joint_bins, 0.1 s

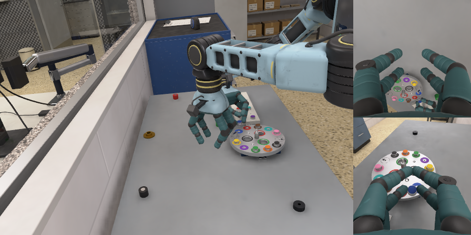R joints 23 40 -38 90 112 -77 1, 399 -77 71, -25 89 -39, 96 27 0, 0, tips 19 -6 130, 19 7 130, -19 15 131, -19 -15 131. L joints 86 38 -90 92 -94 88 22, 507 153 145, 0 1 -100, 84 -54 0, 30, tips 18 23 131, 19 -23 131, -19 -22 131, -19 23 131. Torso joints 657. Base. Camera 540 767 531, 7 -88 -46, -99 -2 -11

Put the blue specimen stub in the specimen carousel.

128 126 127 127 127 128 128 0 128 128 128 128 128 128 128 128 128 128 128 128 128 128 128 128 128 128 128 68 128 128 128 128 128 128 128 128 128 128 128 128 128 128 128 128
